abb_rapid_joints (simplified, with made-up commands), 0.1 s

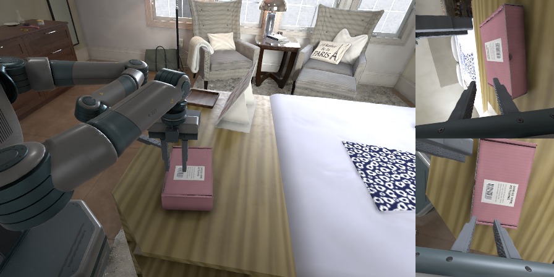R joints 99 16 -89 78 98 -95 -25, 671 -43 158, 0 0 -100, 100 -3 0, 40. L joints 83 31 -93 140 17 -106 7, 611 99 153, 91 -3 -42, -42 0 -91, 40. Torso joints 445. Base. Camera 738 -561 641, 4 81 -59, 100 -2 4
T_ROB_R: MoveAbsJ [99.3,16.0,-88.7,78.4,97.8,-95.5,-25.4], v10, fine, tool0;
T_ROB_R: g_MoveTo 39.8;
T_ROB_L: MoveAbsJ [83.0,31.4,-92.6,139.9,17.0,-105.7,7.2], v10, fine, tool0;
T_ROB_L: g_MoveTo 40.2;
Set_torso [444.8];
Set_base [0.0,0.0,0.0];

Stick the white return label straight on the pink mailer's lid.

Stop;
